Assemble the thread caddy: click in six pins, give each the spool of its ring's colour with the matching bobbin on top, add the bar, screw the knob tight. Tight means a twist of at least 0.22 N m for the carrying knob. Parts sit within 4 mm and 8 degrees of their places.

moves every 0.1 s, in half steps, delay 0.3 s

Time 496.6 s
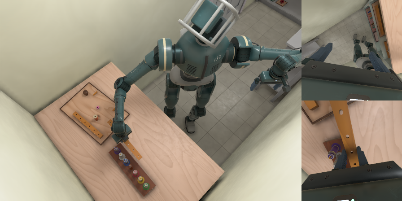C563 R460825345501600501576499566030e457786419 L643741391499600499400499496110e699721427

R544480408
R539482417499498501500
R531488439
R520492459
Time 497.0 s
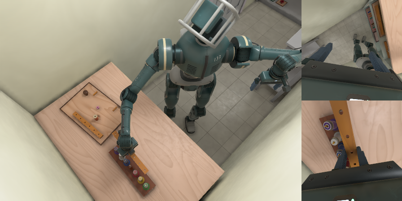C563 R470821325501600501575499566030e469782399 L643741391499600499400499496110e699721427

R510496480
hold
hold
R500498500
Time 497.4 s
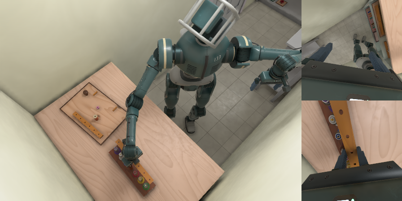C563 R474819316500600500575500566030e476777390 L643741391499600499400499496110e699721427

R497498497
R490502491
R481504483
R476506479
R475506477
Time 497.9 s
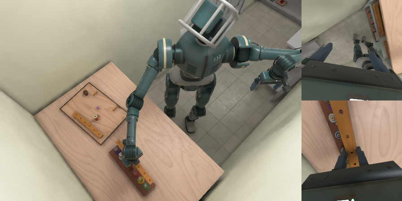C563 R474819315500600500575500566030e476776389 L643741391499600499400499496110e699721427

R481510485
R488514492
R496518496
R500518497
